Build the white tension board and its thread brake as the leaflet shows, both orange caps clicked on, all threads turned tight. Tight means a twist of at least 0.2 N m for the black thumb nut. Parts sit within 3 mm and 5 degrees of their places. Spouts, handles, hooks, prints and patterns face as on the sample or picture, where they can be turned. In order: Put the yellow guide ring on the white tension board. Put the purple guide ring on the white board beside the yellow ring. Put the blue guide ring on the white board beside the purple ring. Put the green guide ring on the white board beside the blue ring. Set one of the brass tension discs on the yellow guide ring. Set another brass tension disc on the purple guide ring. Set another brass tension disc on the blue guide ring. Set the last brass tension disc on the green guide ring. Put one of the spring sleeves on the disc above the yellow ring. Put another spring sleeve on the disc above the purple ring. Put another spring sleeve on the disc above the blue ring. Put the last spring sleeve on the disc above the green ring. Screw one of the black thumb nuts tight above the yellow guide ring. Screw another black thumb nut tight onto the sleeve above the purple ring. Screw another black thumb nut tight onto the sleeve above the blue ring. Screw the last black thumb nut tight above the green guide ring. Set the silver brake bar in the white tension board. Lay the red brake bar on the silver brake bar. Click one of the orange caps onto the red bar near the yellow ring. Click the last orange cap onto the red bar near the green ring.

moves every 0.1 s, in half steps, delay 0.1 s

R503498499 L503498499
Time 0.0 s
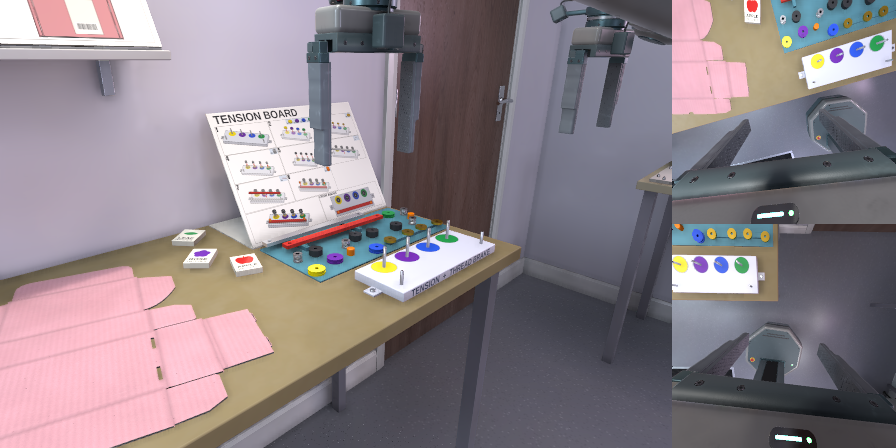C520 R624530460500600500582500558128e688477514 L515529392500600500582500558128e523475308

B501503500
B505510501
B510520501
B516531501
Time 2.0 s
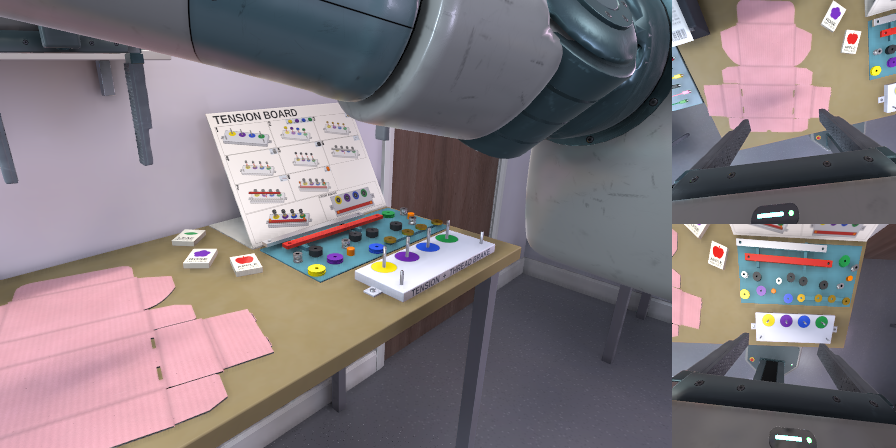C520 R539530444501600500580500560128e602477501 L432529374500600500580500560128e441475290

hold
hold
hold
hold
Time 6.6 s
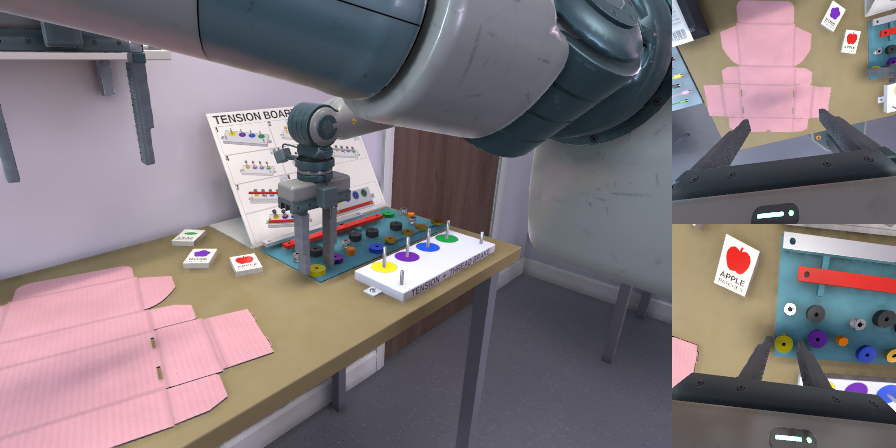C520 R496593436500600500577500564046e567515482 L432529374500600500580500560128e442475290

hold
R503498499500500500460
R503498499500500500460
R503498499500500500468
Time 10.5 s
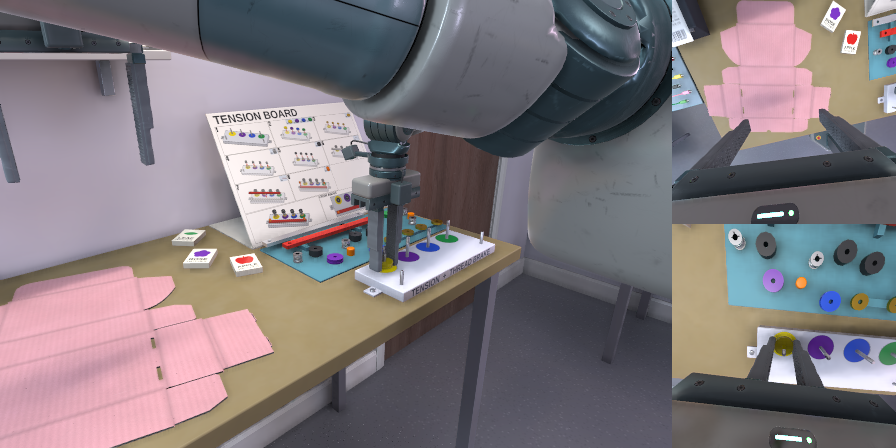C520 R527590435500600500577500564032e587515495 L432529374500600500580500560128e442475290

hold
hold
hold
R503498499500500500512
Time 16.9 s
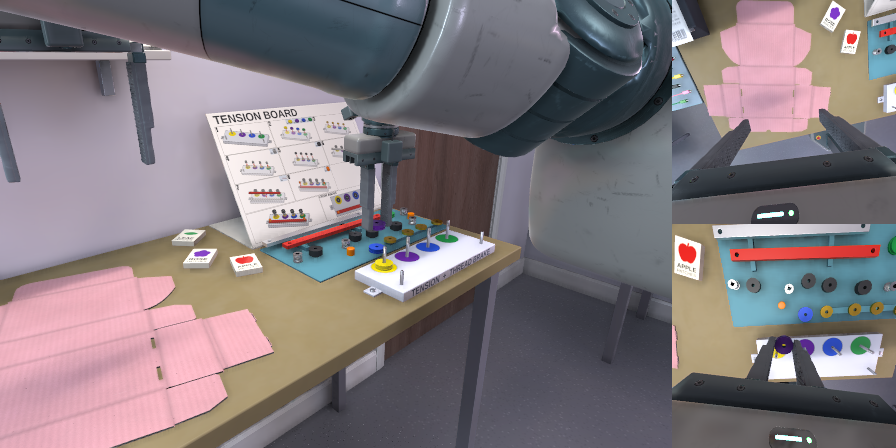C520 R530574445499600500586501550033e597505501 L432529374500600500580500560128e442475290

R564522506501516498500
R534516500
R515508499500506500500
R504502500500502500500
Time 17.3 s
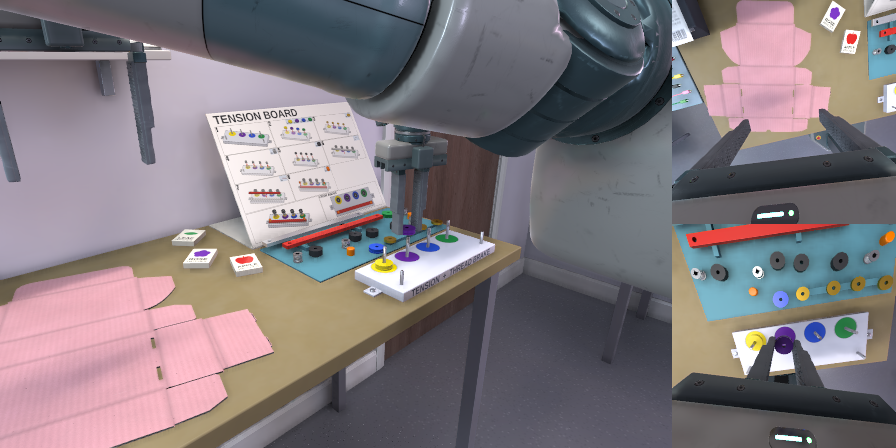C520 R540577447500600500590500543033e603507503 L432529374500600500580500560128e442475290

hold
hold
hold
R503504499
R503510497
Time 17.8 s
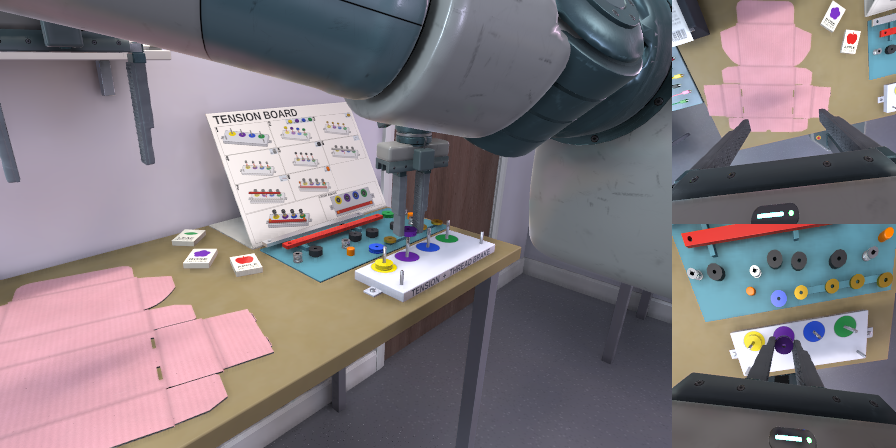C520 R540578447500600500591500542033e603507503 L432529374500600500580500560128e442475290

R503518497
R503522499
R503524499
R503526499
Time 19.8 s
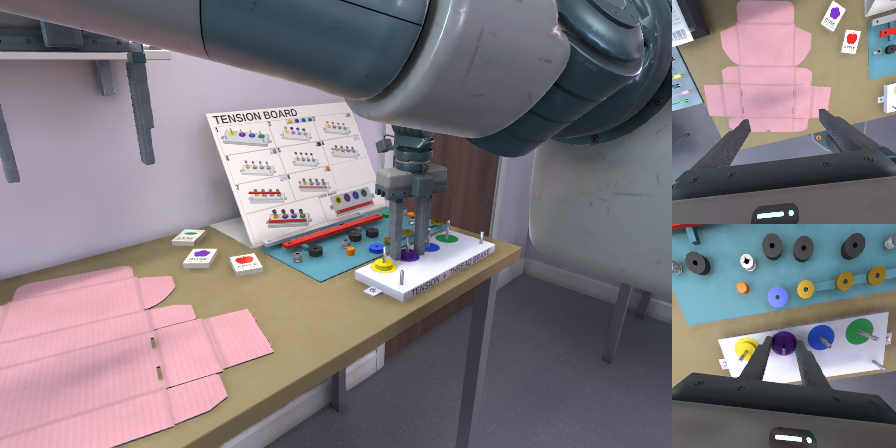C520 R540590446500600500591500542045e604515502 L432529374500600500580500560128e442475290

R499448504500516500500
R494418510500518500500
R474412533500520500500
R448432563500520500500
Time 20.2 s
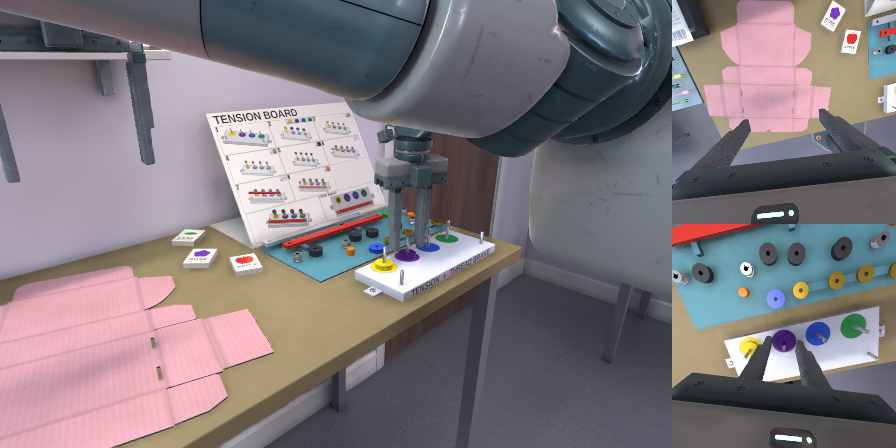C520 R540583447500600500593500536045e603512503 L432529374500600500580500560128e442475290

R432480581500520500500
R435534580500520500500e489514496
R453566559499518502500
R474572533501518503500
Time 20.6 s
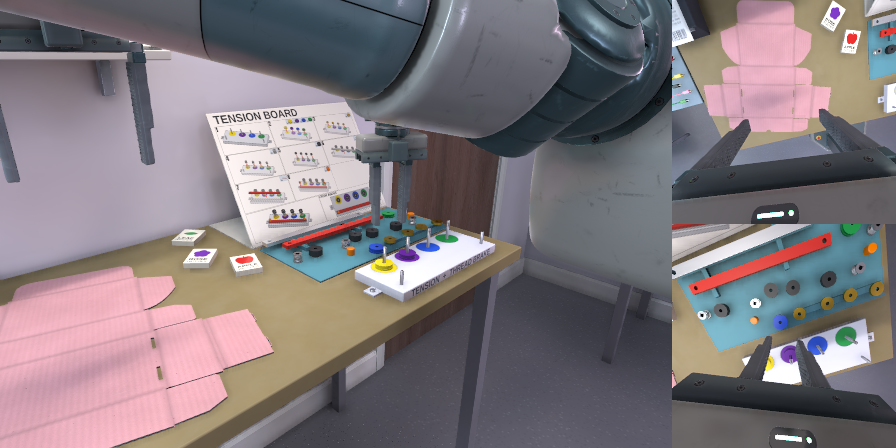C520 R530577458501600500597499525045e602507503 L432529374500600500580500560128e442475290

R490552513501516503500
R499528502
hold
hold
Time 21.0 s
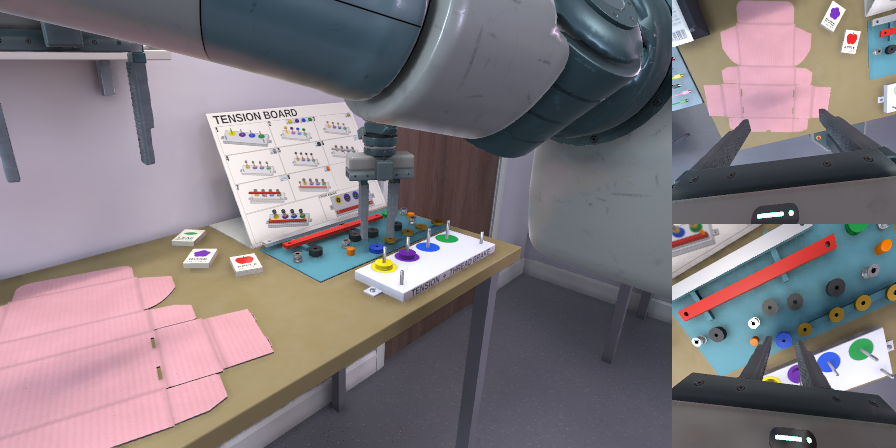C520 R527587462500600500599500515045e602513502 L432529374500600500580500560128e442475290

hold
R502512501
R503524499
R503534499
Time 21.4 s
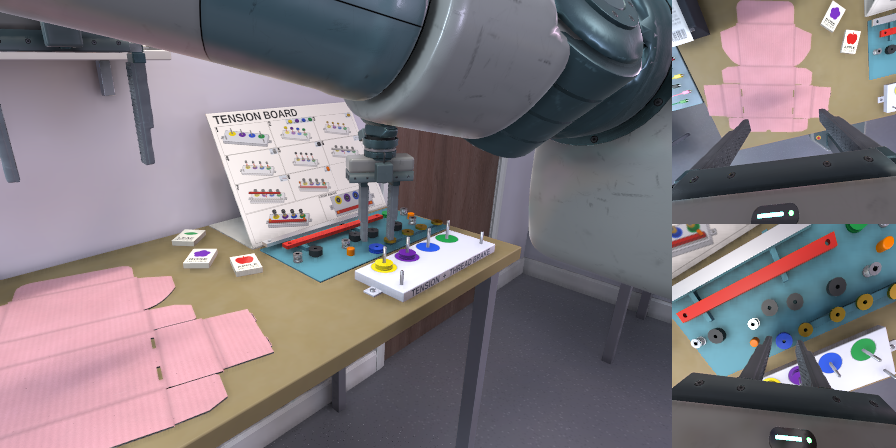C520 R527589462500600500599500515045e602514502 L432529374500600500580500560128e442475290

R503534499
R503526499
hold
hold
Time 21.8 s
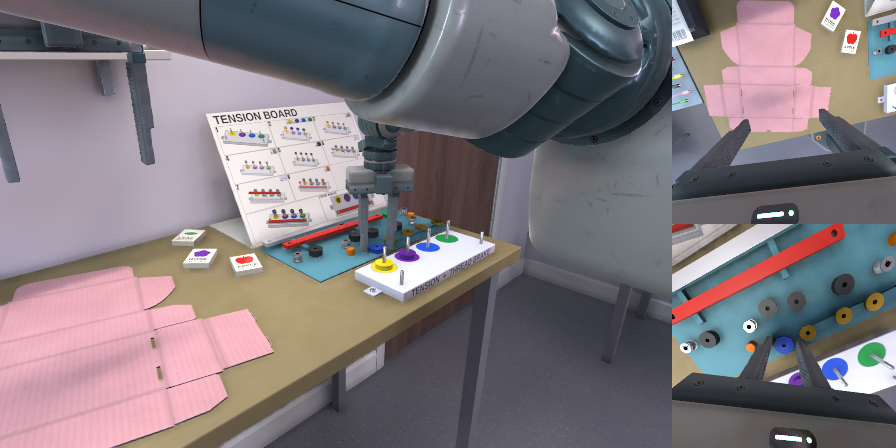C520 R527594462500600500599500515045e602517501 L432529374500600500580500560128e442475290

R503498499500500500460
R503498499500500500460
R503498499500500500460
R502498501
R502498501500500500460
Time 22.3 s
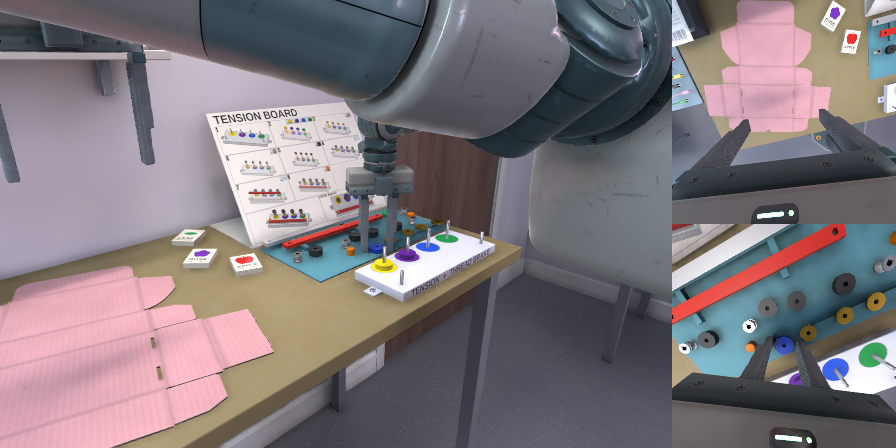C520 R527594462500600500599500515033e602517501 L432529374500600500580500560128e442475290

R502498501500500500490
R503496499500500500490
R503482499500500500490
R504464500500498500500
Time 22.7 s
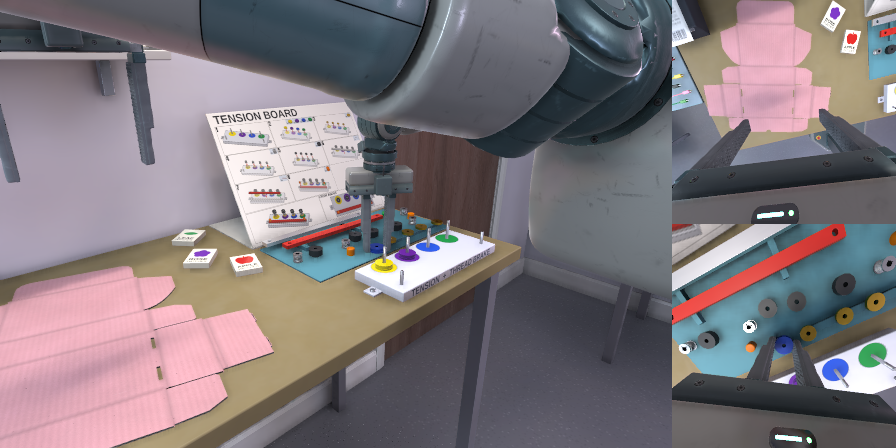C520 R527594462500600500599500515032e601517501 L432529374500600500580500560128e442475290

R511430498500490500500
R525404497500480500500
R559400491500470500500
R593418487500466500500
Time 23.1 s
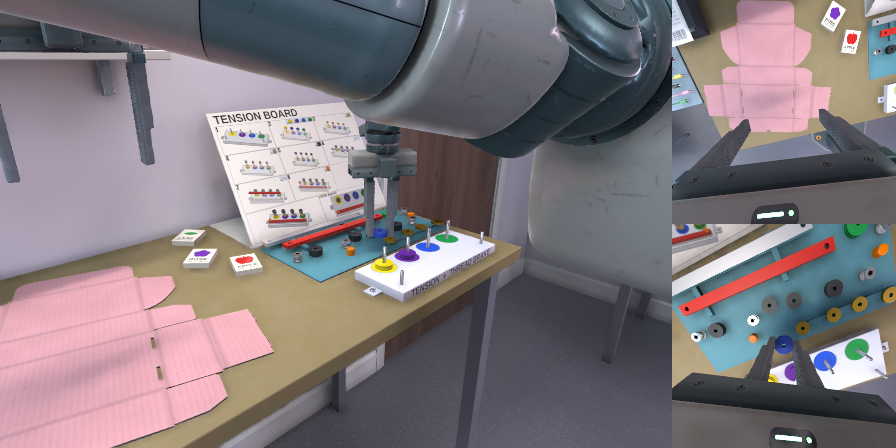C520 R528583462500600500598500522032e602511502 L432529374500600500580500560128e442475290

R621454482500466500500
R627484483498466499500
R603510484499466497500
R571522489499468497500e547508505
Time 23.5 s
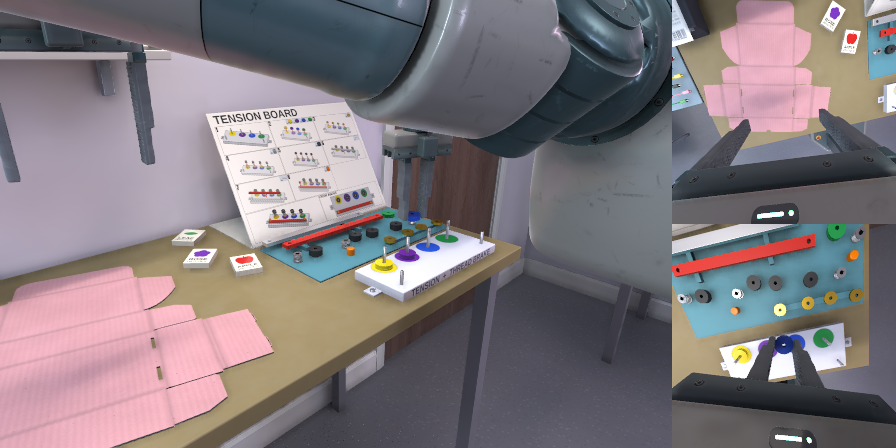C520 R546575459499600500591501540032e616505506 L432529374500600500580500560128e442475290

R537520493499476497500
hold
R507504498500496500500
hold
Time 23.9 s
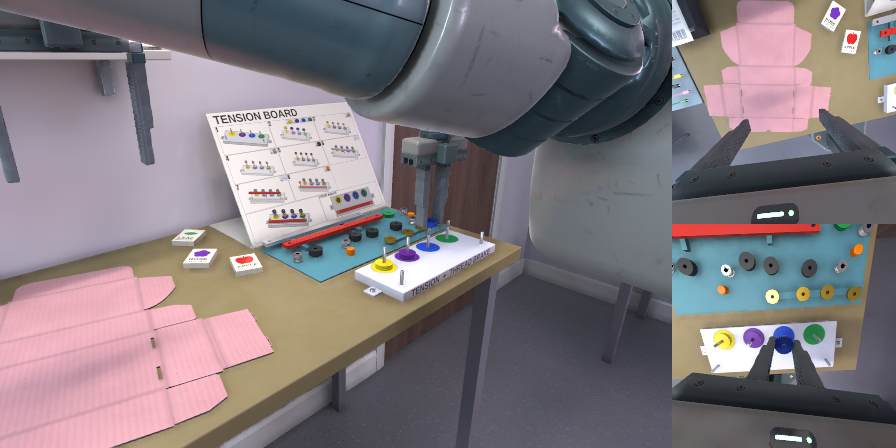C520 R553578458500600500586500552032e622506507 L432529374500600500580500560128e442475290

hold
hold
R501504498
R501510496
R501518496
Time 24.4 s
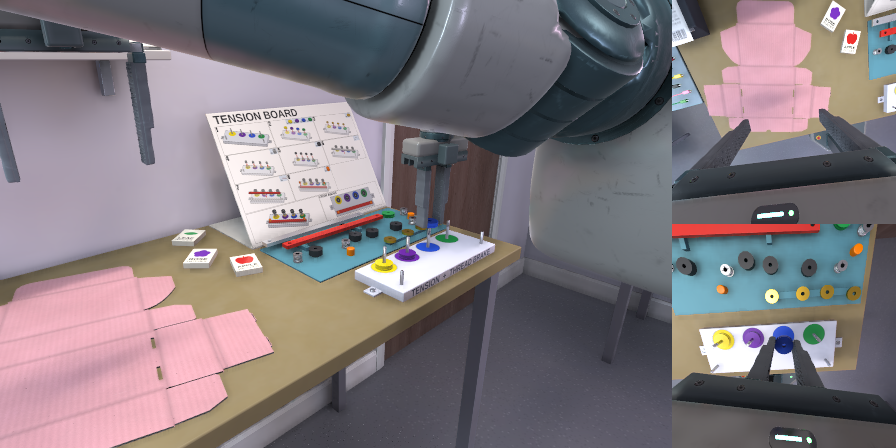C520 R553578458500600500586500552032e622507507 L432529374500600500580500560128e442475290

R503522499
R503524499
R503526499
R503530499
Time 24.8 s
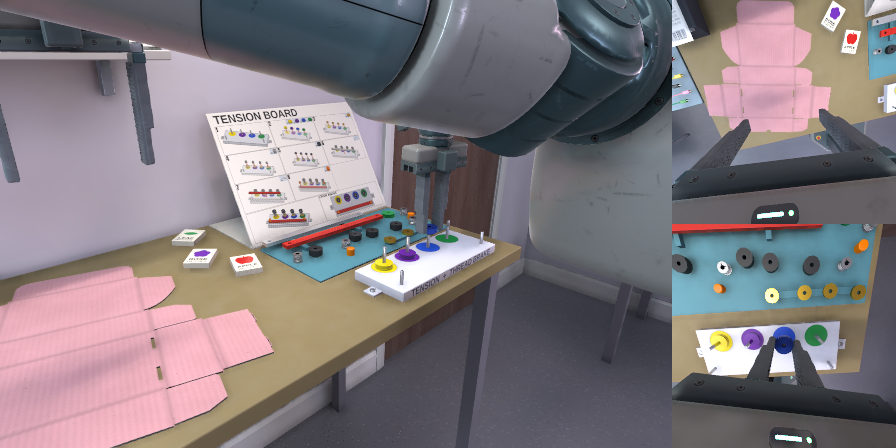C520 R553582458500600500586500551032e622509507 L432529374500600500580500560128e442475290

R503536499
R503536499
R502532501
R502522501
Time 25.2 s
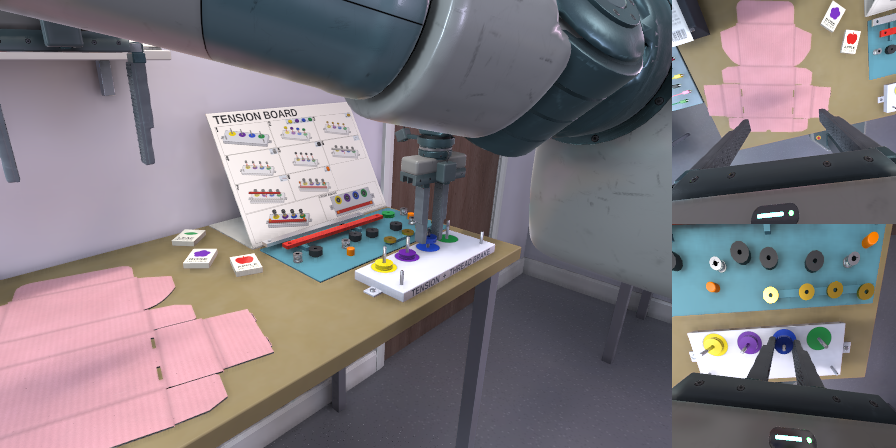C520 R553588458500600500586500552032e622513506 L432529374500600500580500560128e442475290

hold
hold
hold
R503498499500500500512
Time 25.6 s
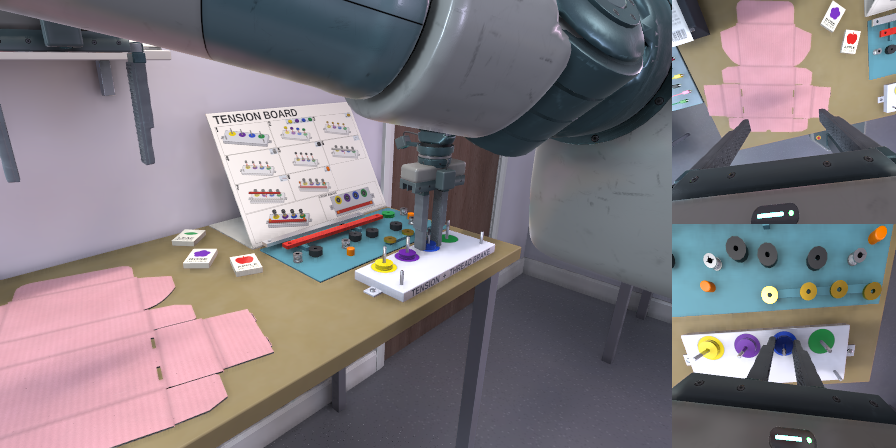C520 R553590458500600500586500552032e622514506 L432529374500600500580500560128e442475290

hold
hold
hold
R502496501
R502484501500494500500
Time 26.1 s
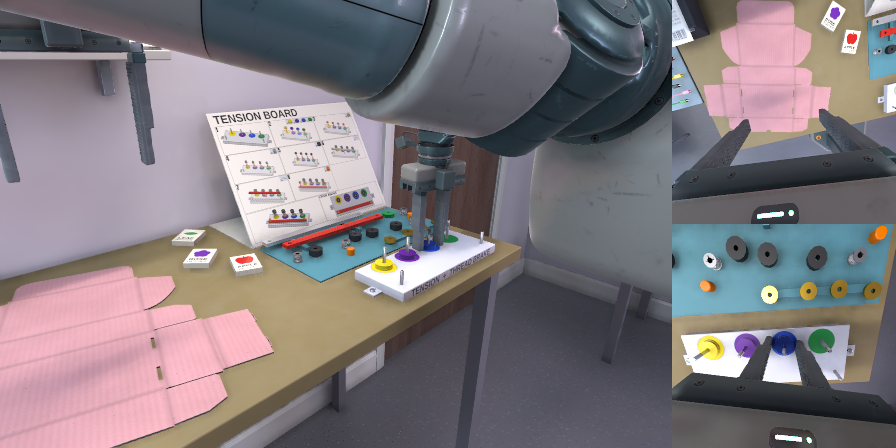C520 R553590458500600500586500552044e622514506 L432529374500600500580500560128e442475290

R503466503500488500500
R499436513500484500500
R495414530500484500500
R485418567500484500500
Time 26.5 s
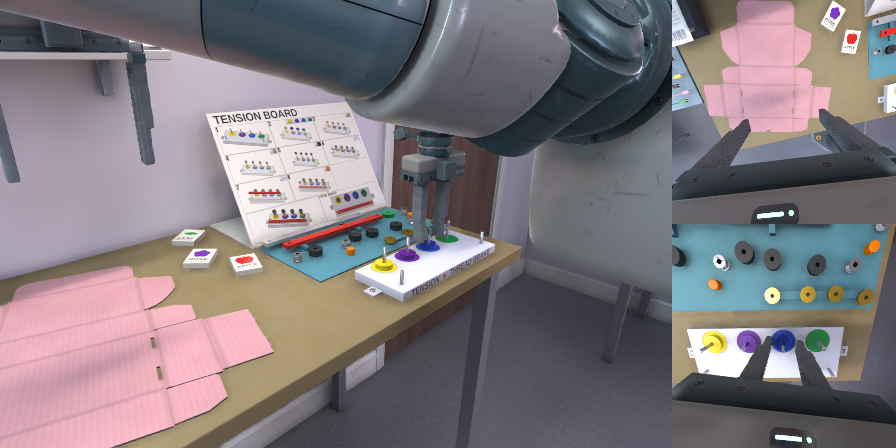C520 R552582460500600500582500558044e623509507 L432529374500600500580500560128e442475290

R479440603500484500500e534454507
R473468631500482500500e532468506
R470484643499482502500e523478502
R470496645502484501500
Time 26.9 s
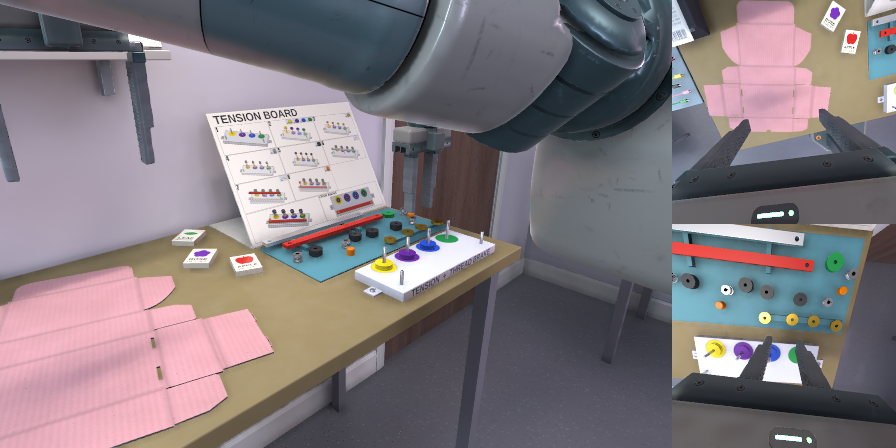C520 R548575478500600499576500566044e627502508 L432529374500600500580500560128e442475290

R470500645502484501500
R468510642502484501500
R470522638502482501500
R472542628502482501500
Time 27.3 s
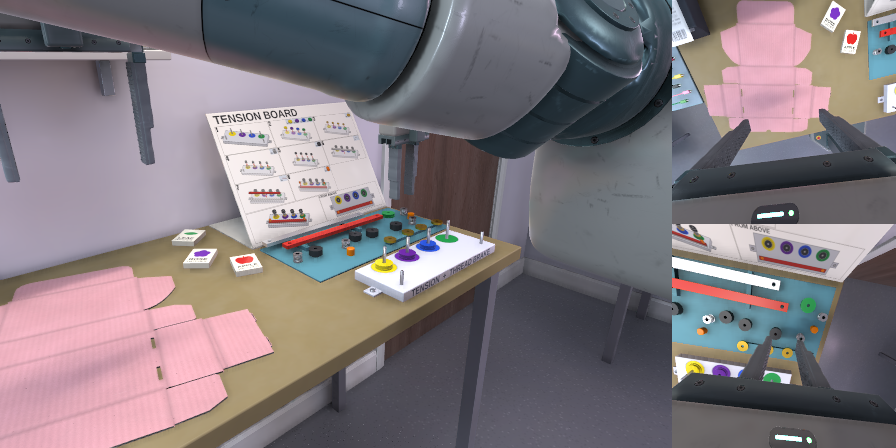C520 R543575499501600499570500571044e628502508 L432529374500600500580500560128e442475290

R476560611502482501500
R486564576502484501500
R492558542504484501500
R498536516
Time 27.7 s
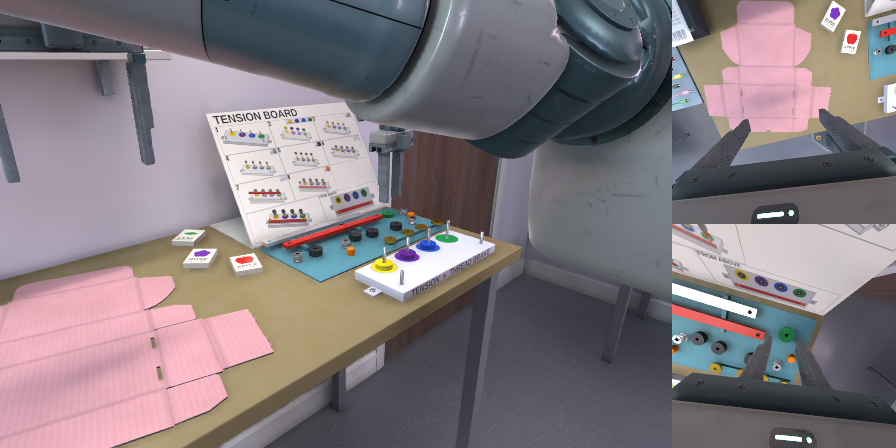C520 R539584517501600499563501578044e623506507 L432529374500600500580500560128e442475290

hold
hold
hold
R503500499
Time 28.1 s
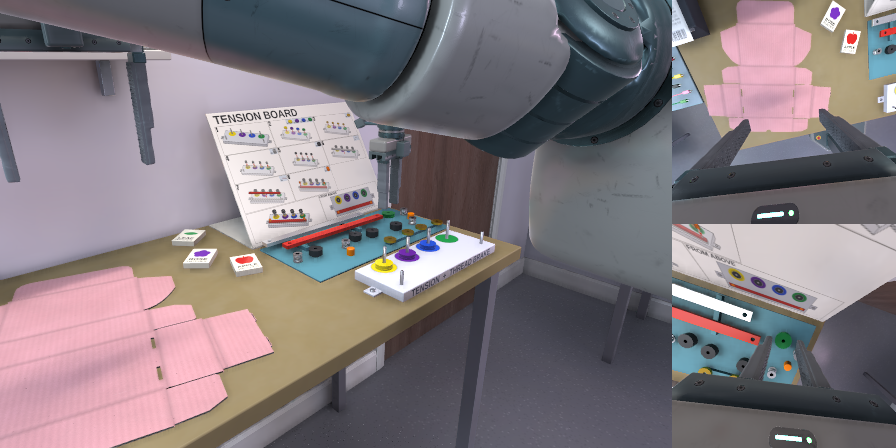C520 R539587518500600500560500580044e623509507 L432529374500600500580500560128e442475290

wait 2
R503510499
R503522499
R503534497
R503536497
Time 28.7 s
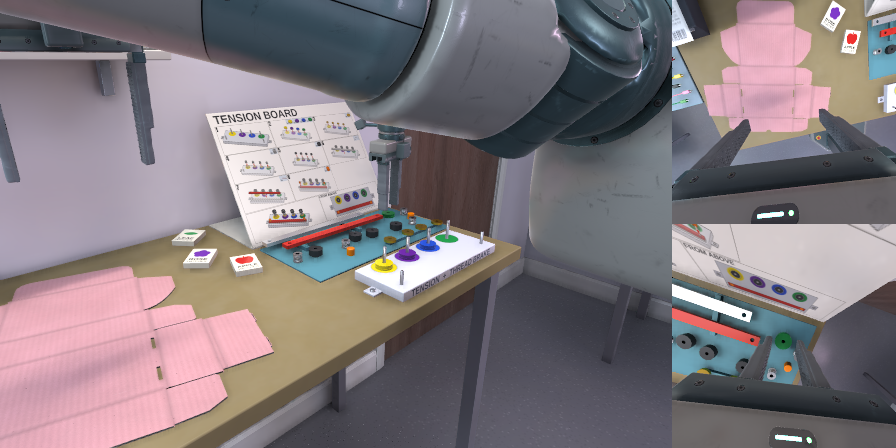C520 R539589518500600500560500580044e623509507 L432529374500600500580500560128e442475290

R503526497
hold
hold
R503500499500498500460
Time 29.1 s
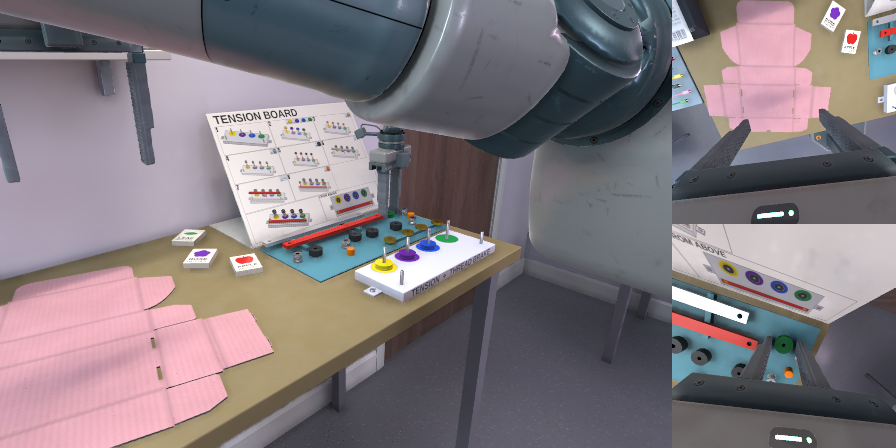C520 R539594517500600500560500580044e622512507 L432529374500600500580500560128e442475290

R503498499500498500460
R503498499500500500467
hold
hold
R502486501
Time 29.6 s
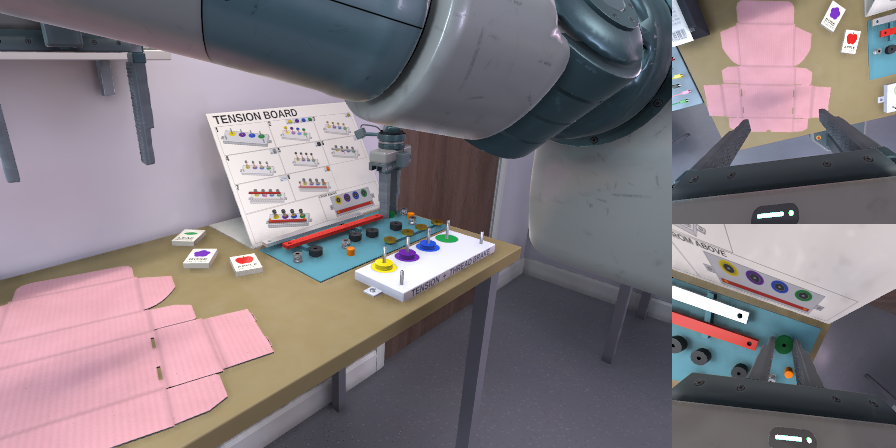C520 R539594517500600500560500580032e622512507 L432529374500600500580500560128e442475290

R503472499
R505442493
R510418485
R524408460
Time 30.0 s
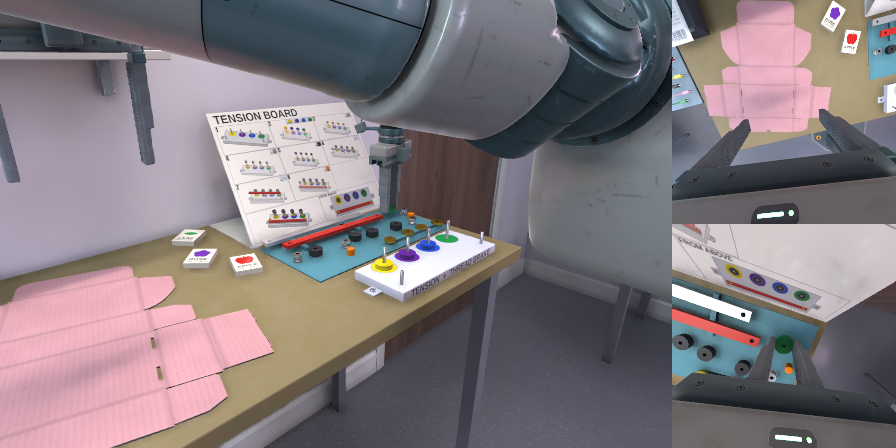C520 R539587516500600501560499580032e624508507 L432529374500600500580500560128e442475290

R541414434498502499500e543454506
R554440410498502499500e552464505
R562460395
R566482386498502499500
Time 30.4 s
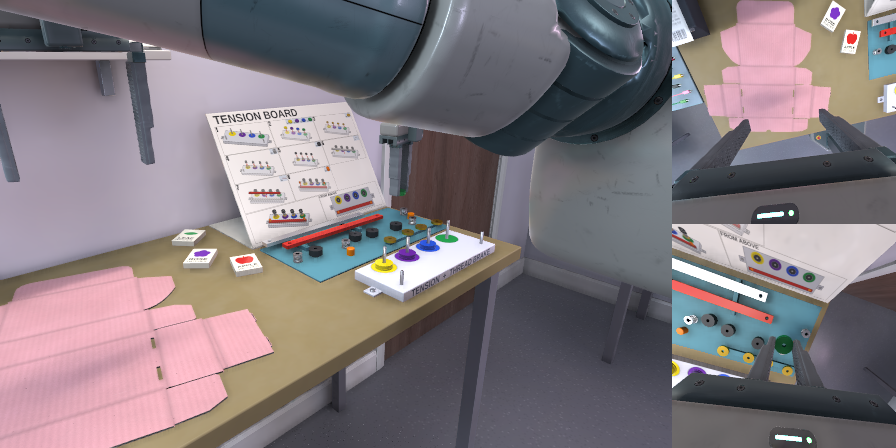C520 R546575504500600501561500580032e631502508 L432529374500600500580500560128e442475290

R566492384
R569500383498502499500
R569504383
R567510389
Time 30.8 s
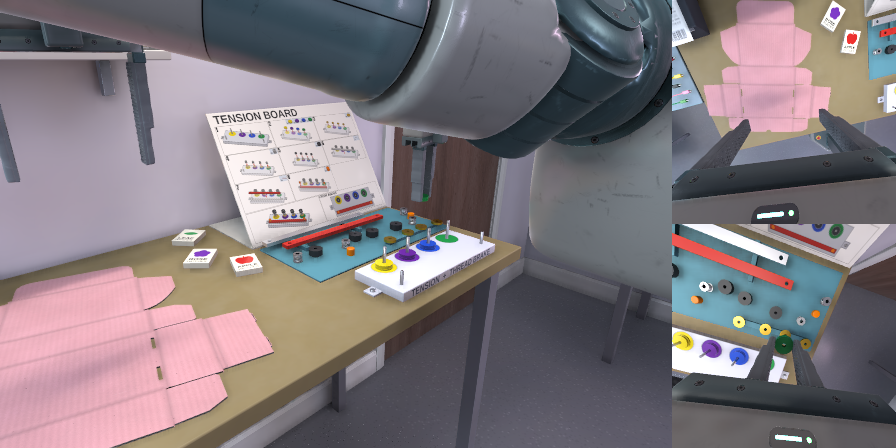C520 R557574485499600501561499579032e639502508 L432529374500600500580500560128e442475290

R559514398498502499500
R545518423
R531520448
R517516472498502499500e498504499
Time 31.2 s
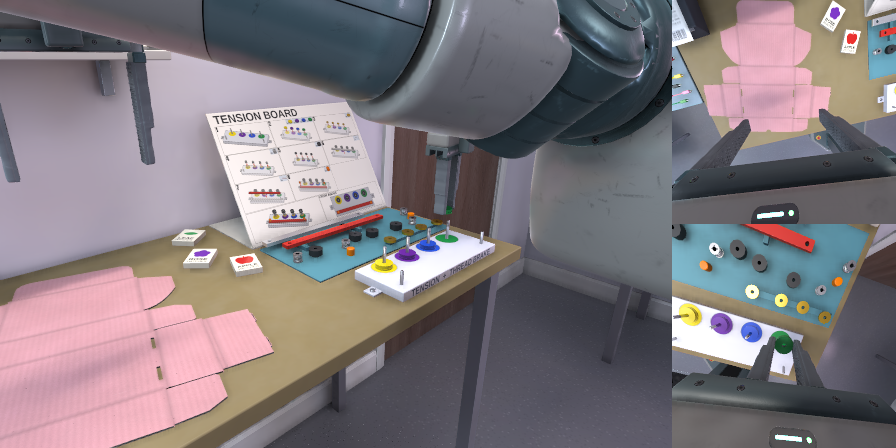C520 R565577471500600501562500578032e641504508 L432529374500600500580500560128e442475290

hold
hold
hold
hold
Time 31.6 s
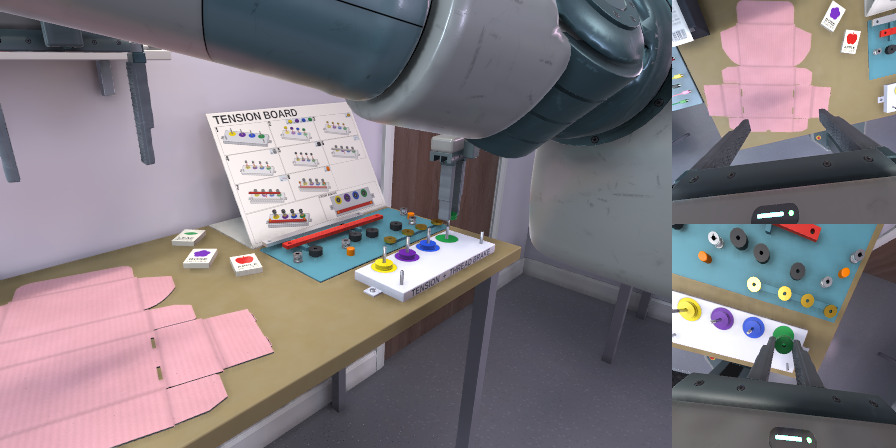C520 R565578470500600500563500578032e641504508 L432529374500600500580500560128e442475290

hold
hold
R502500501
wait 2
R503504499
R503510497
R503518497
R503522497
R503524499
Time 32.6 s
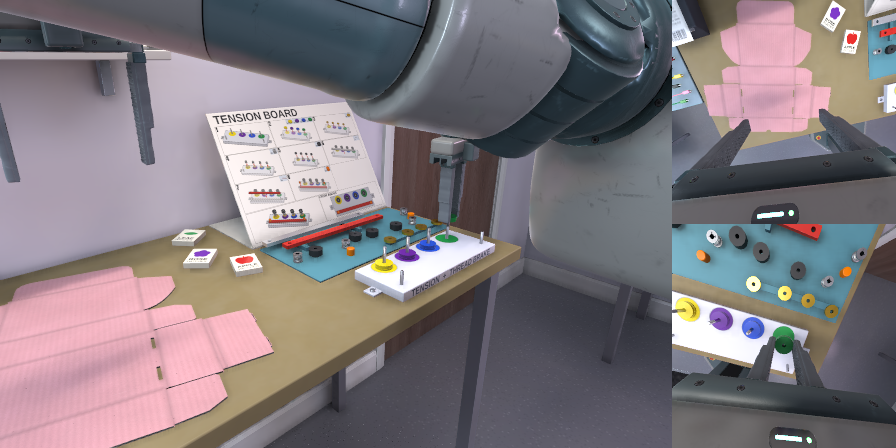C520 R565580470500600500563500578032e641506508 L432529374500600500580500560128e442475290

R502526501
R502530501
R503536499
R503544499
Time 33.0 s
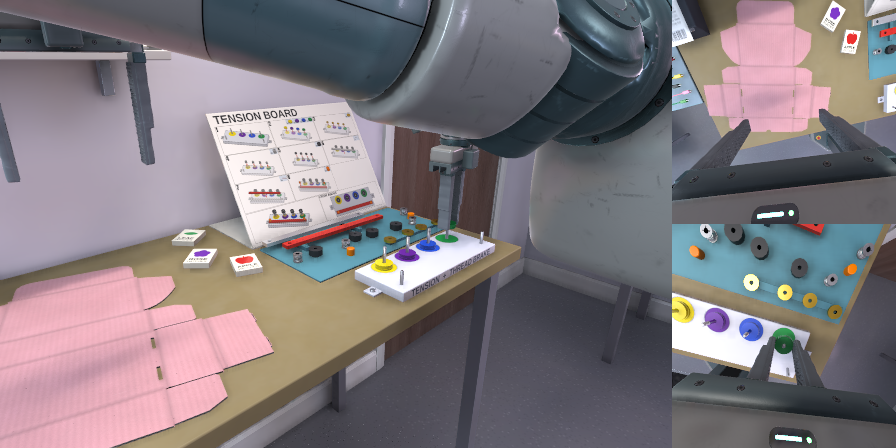C520 R565583470500600500563500578032e641507508 L432529374500600500580500560128e442475290

R503552499
R500540500
hold
hold
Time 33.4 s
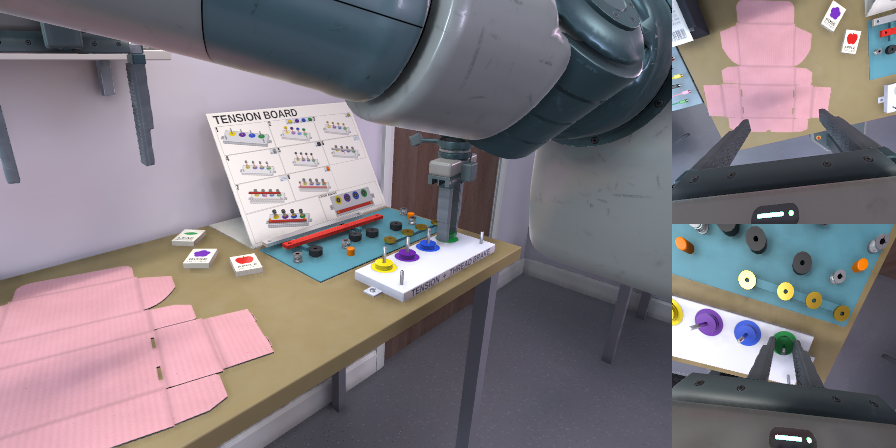C520 R565590470500600500562500578032e641512507 L432529374500600500580500560128e442475290

hold
hold
hold
R502498501500500500512
hold
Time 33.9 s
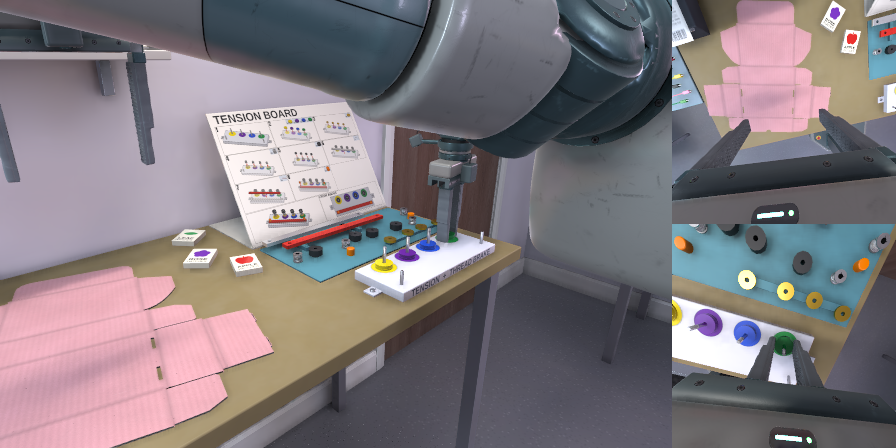C520 R565590470500600500563500578032e641512507 L432529374500600500580500560128e442475290

hold
hold
R503494499
R503482499
R503460499500502500500
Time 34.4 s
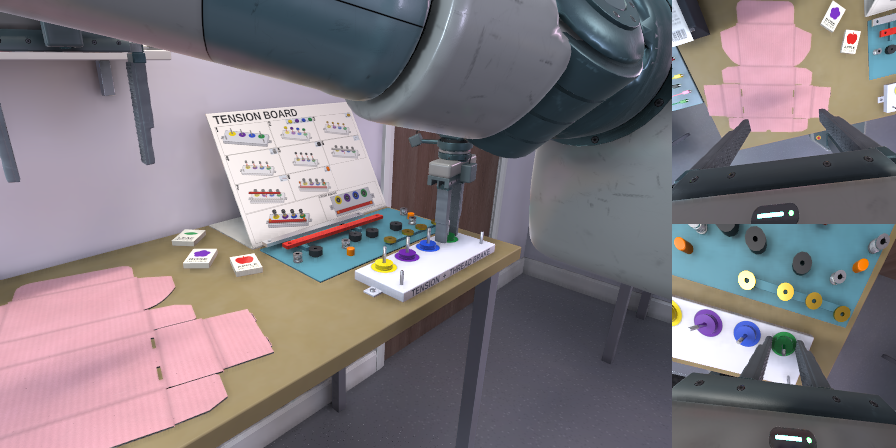C520 R565590470500600500563500578044e641511507 L432529374500600500580500560128e442475290

R502432501500504500500
R492418521
R479424550500504500500
R464450581500504500496
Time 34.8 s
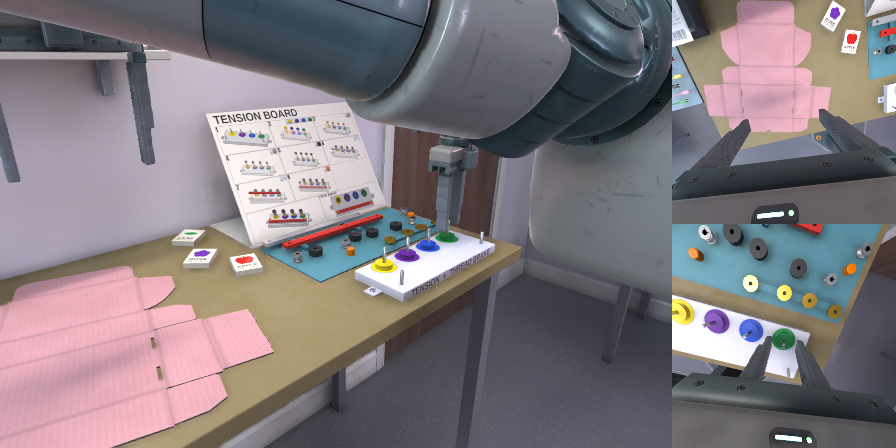C520 R565581470500600500564500577044e641507508 L432529374500600500580500560128e442475290

R454484598e489486502
R458520593e485504501
R467554575500502500500e483522500
R479568548502504501500
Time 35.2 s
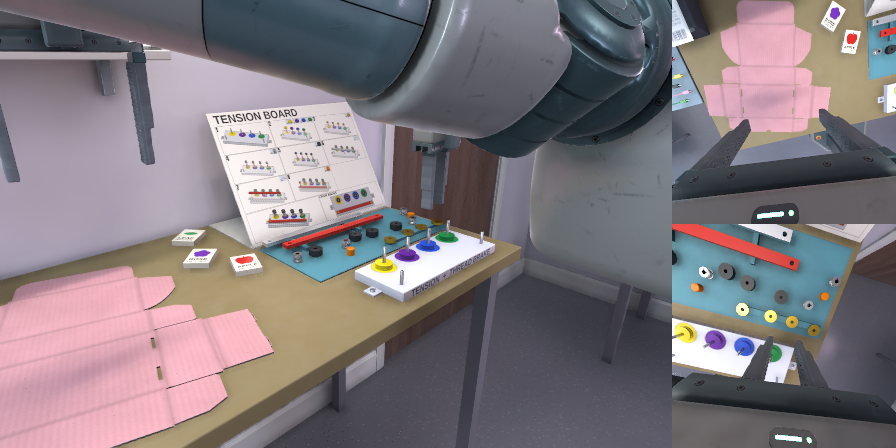C520 R557577486500600500565500576040e639504508 L432529374500600500580500560128e442474290

R491564524502504501500
R496542509
hold
hold
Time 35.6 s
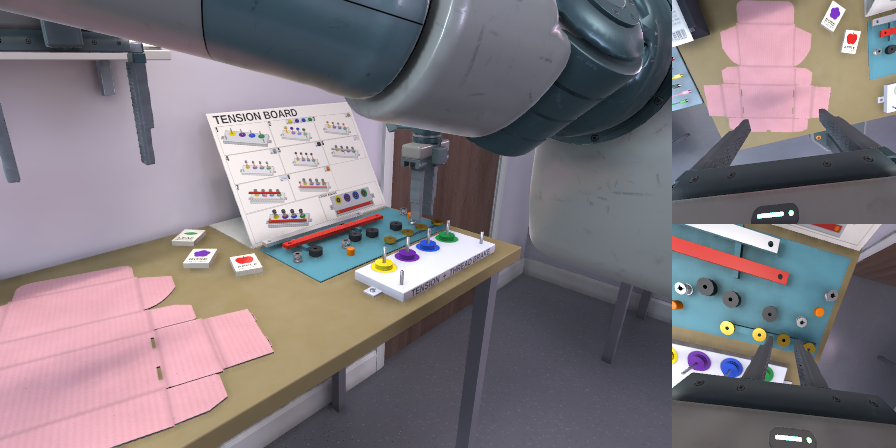C520 R555587491501600500566500575040e638509508 L432529374500600500580500560128e442475290

hold
R503500499
hold
R503502499
R503508499
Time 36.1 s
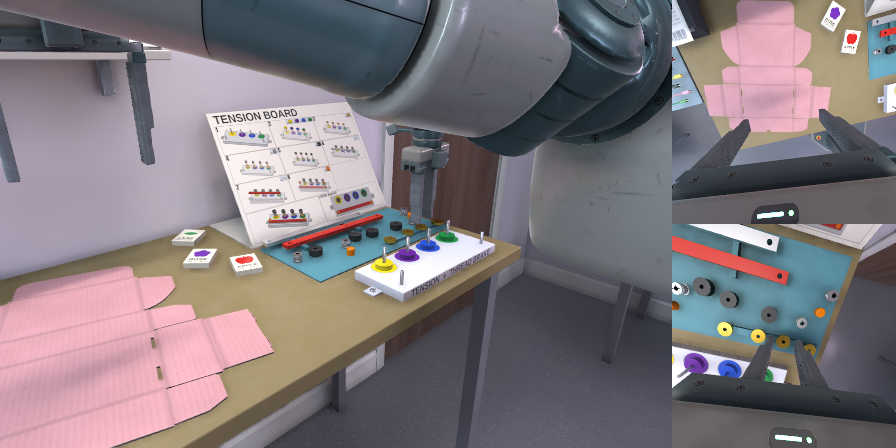C520 R555588491500600500566500575040e638509508 L432529374500600500580500560128e442475290

R503516499
R503522499
R501524496
R501518496
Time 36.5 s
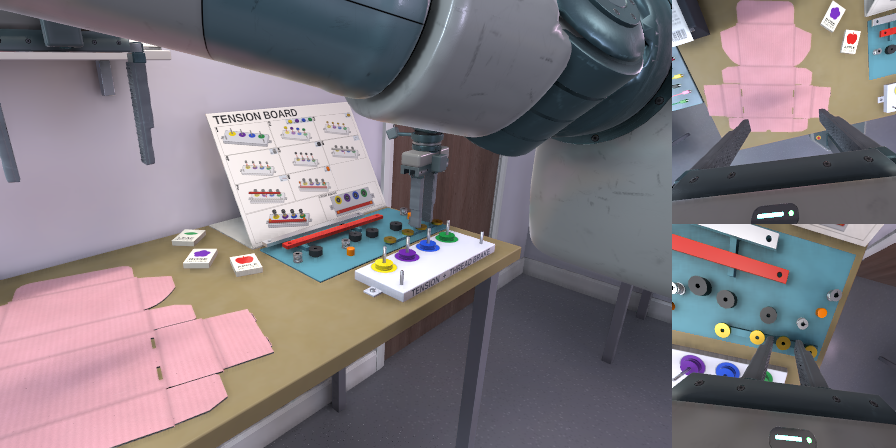C520 R555590491500600500567500575040e638510507 L432529374500600500580500560128e442475290

hold
hold
R504498501500500500460
hold
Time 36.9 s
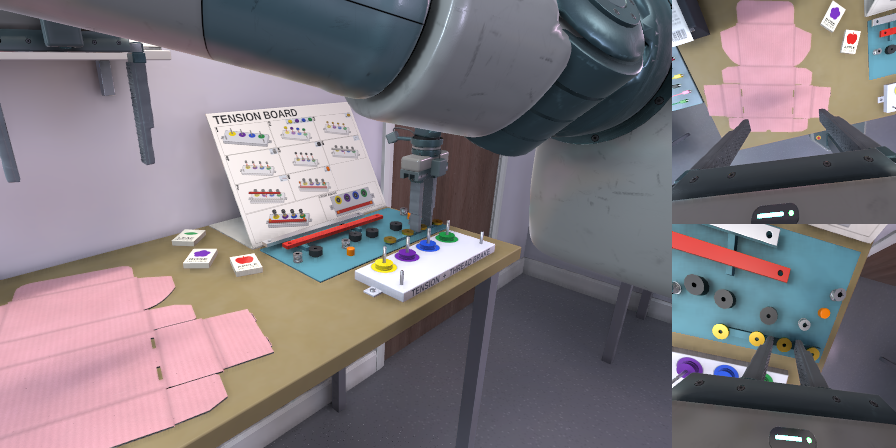C520 R555592490500600500567500575040e637511507 L432529374500600500580500560128e442475290

hold
R503498499
R503496499
R501484498
R501468498
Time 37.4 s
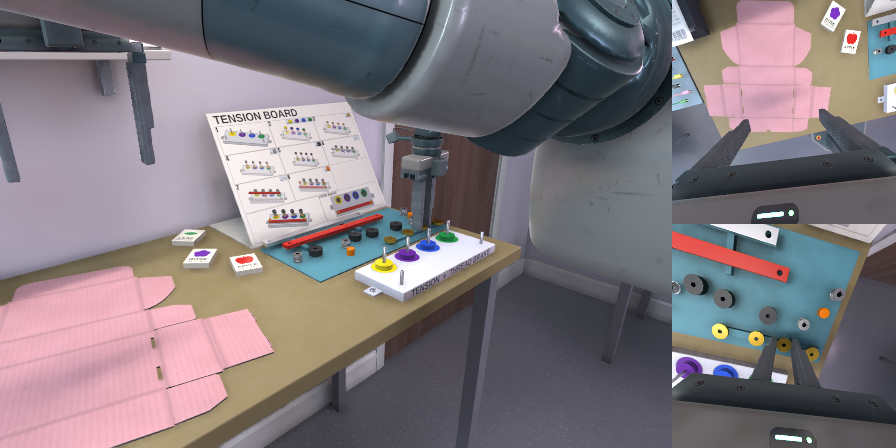C520 R555592491500600500567500575026e638511507 L432529374500600500580500560128e442475290

R496438488
R489414472
R474412440500502500500
R459428411
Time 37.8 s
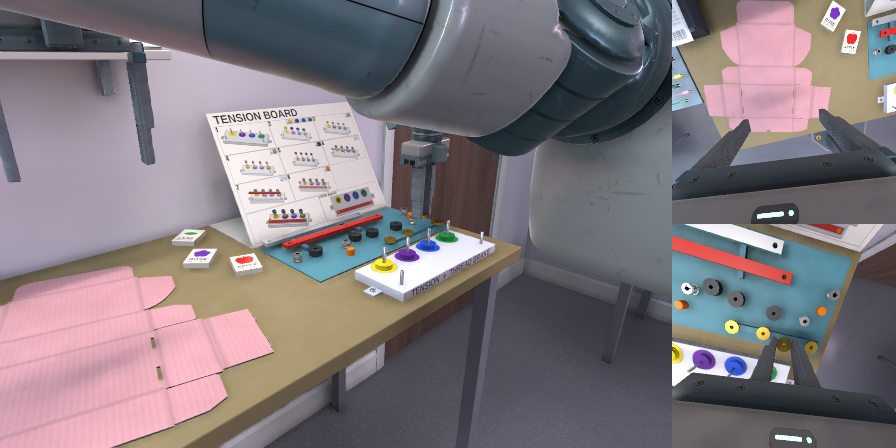C520 R553580487500600500567500574026e636506508 L432529374500600500580500560128e442475290

R446454389e405476497
R440474378
R440490374
R440496372
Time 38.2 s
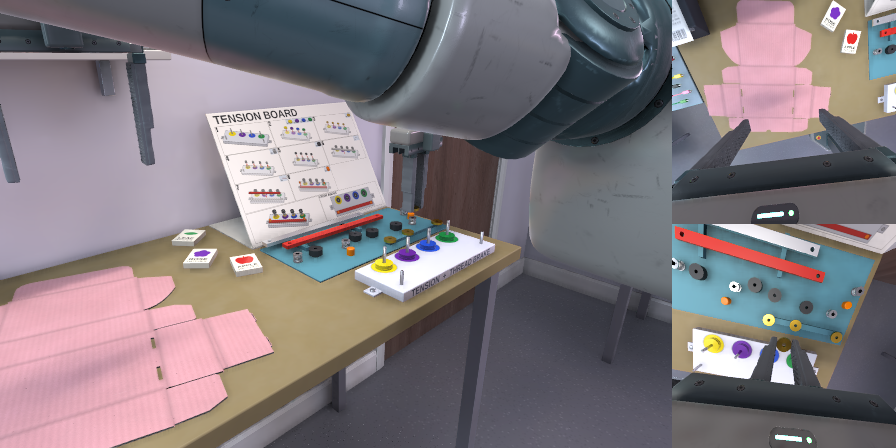C520 R545575471501600501567499574026e624503508 L432529374500600500580500560128e442475290

R441500370
R440502372499502502500
R441506376
R445512387
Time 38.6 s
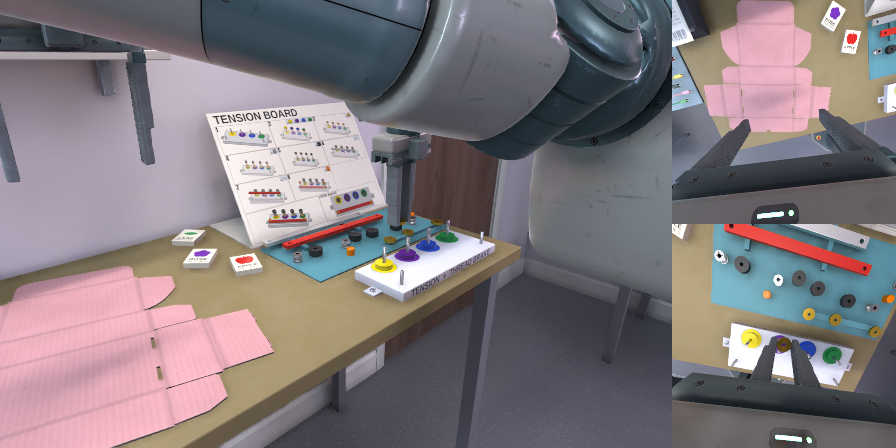C520 R534575447501600501568499574026e598504501 L432529374500600500580500560128e442475290

R459518413
R476520441
R490514470
hold
